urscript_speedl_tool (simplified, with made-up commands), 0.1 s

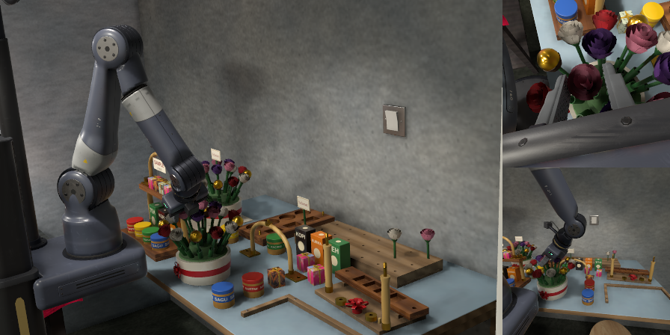R -221 545 1666, -18 68 71, 84 -26 47, 39. Base. Camera 1557, -2 25 97, 100 7 0

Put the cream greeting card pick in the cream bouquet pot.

speedl(in_tool([0.003, -0.004, -0.020, 0.00, 0.00, 0.00]), a=5)
rq_move(164)
set_base([0.000, 0.000, 0.00])
